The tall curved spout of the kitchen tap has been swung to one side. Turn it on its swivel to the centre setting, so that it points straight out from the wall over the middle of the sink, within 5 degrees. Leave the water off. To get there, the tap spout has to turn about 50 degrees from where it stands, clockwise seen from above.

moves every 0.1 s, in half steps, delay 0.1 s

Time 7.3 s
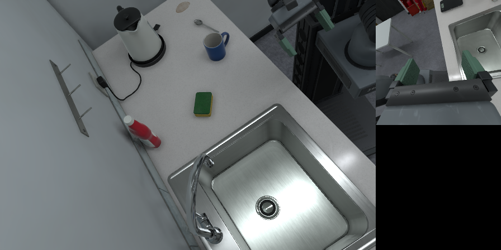C562 R539666372548550428413517454094e599631416

hold
R490500492501504502500
R474502477504510505500
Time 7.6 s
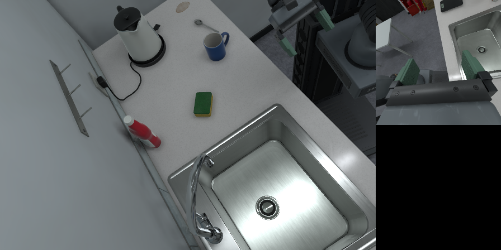C562 R538666372548550428413516454094e599631416

R454504457507516506500
R438504442509524509500
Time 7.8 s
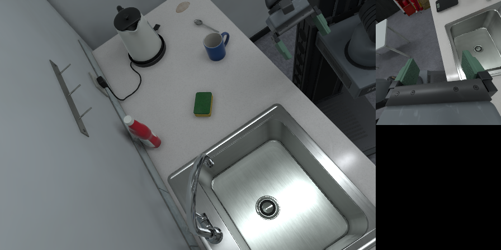C562 R533667367542553426410515460094e596631416

R426504435512528512500
R425504433512528512500
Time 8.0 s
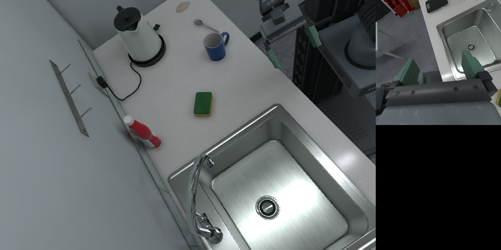C562 R525667360532559425405513470094e592631415

R423504432510530513500
R423502432510530513500
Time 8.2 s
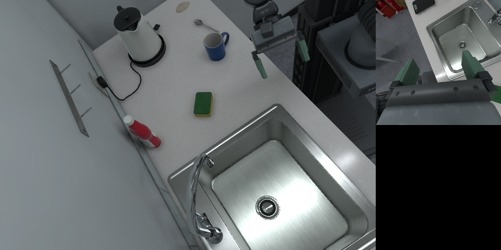C562 R519668355524562425403511478094e590631414

R423500434510530513500
R423500434509528511500
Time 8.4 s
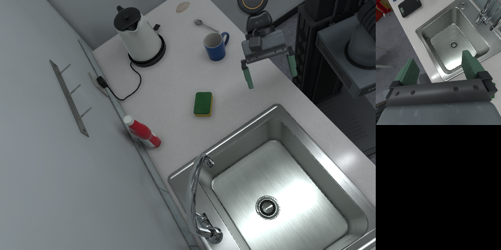C562 R510668347513566426401507489094e586632411

R423500434509528511500
R423500434510530513500
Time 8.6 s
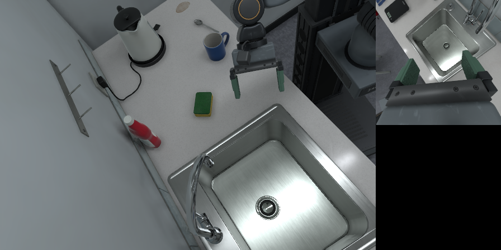C562 R502668340502570428400503500094e581634408

R424500436510530513500
R424502436512530512500
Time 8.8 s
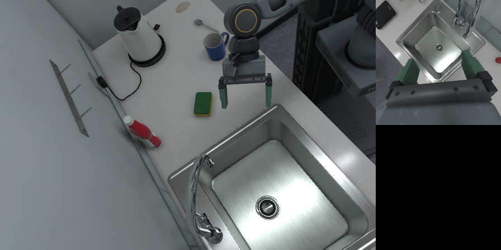C562 R491668331489573433401497514094e573637402

R424504436512530512500
R426504435510528513500
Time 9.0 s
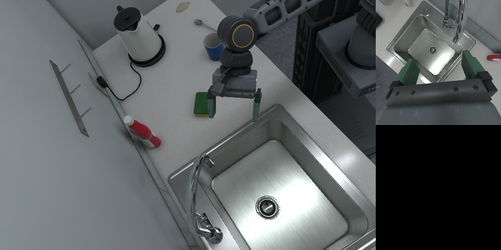C562 R483669324479576439403492524094e567641397

R431506441510526513500
R442512450509522509500
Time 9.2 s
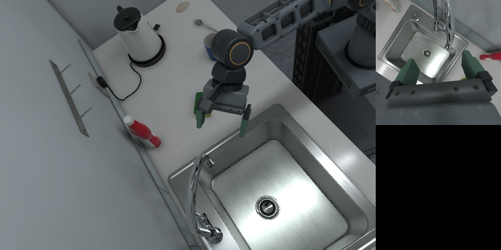C562 R475670318469577444406487533094e561647390

R456514463506518508500
R470514474503514507500
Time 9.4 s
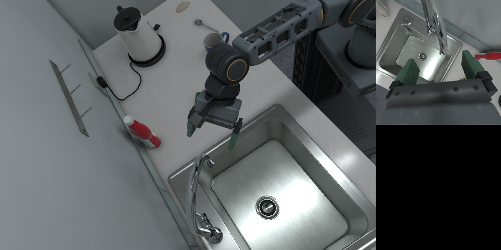C562 R471671314465578448409484537094e558650388

R483510486502508504500
hold
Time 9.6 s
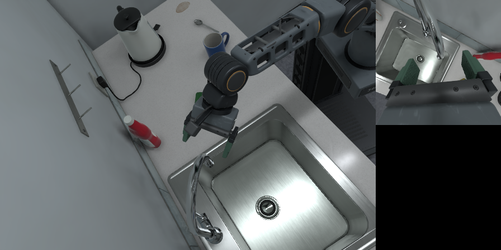C562 R468673312461578451411481541094e554655383

hold
hold
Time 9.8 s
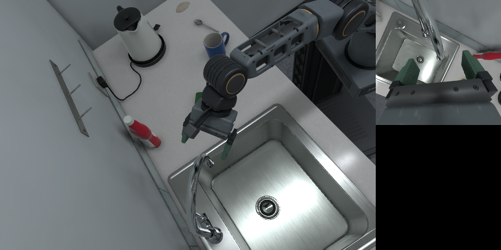C562 R468673311461578451411481542094e554656383

R495510494500500500460
R488524488500500500460
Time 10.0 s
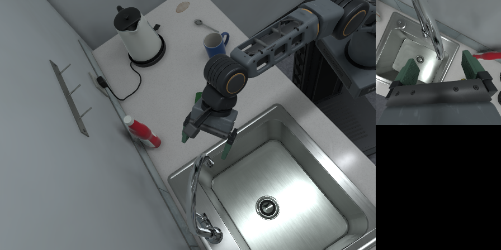C562 R467674311461578451411481542094e554656383

R480538481500500500460
R476544476
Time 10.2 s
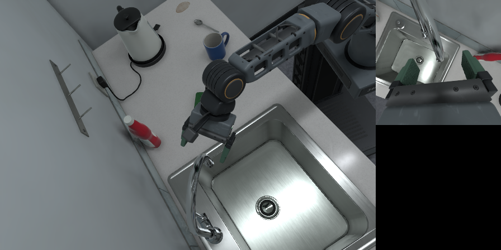C562 R466676310461578451411481542094e553657382

R477542478
R482534480501500502460
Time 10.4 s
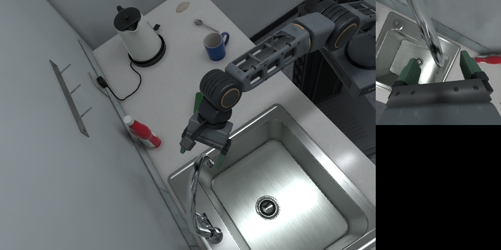C562 R462683306461578451411481541078e549664379

R487524486501500502460
R491518489500500500460
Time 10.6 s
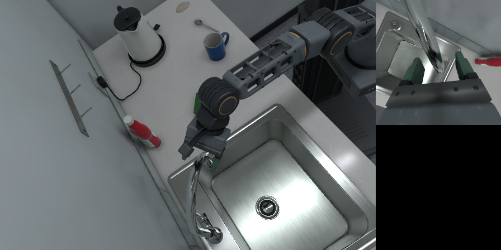C562 R461685305460578451411480541060e547668377

R495510494499500498460
R499502498
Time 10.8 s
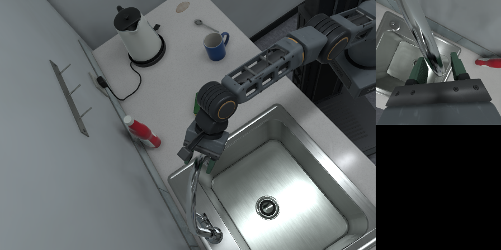C562 R460687304461578451411481541046e547669377

hold
hold
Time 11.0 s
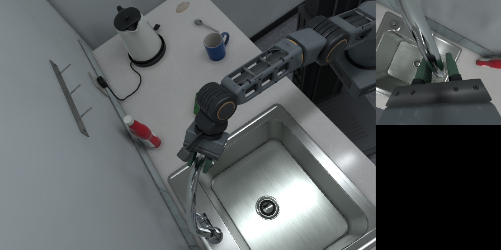C562 R460687304461578451411481541028e546670376

hold
R512500497497502497500
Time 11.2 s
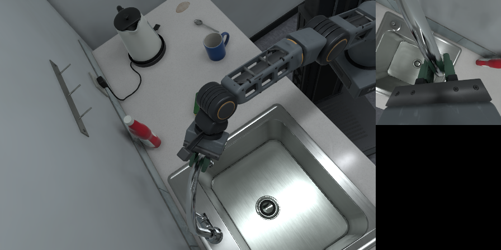C562 R460687304461578451411481541024e546670377

R524500495494502492500
R542500490492502486500
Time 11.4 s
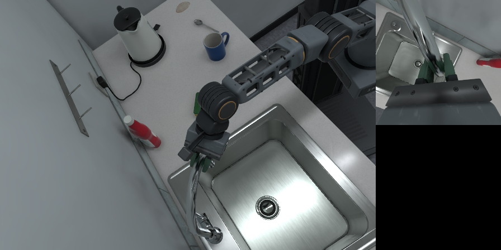C562 R463687304462578450411484543024e549666378

R550500484489502481500
R554500479488502479500
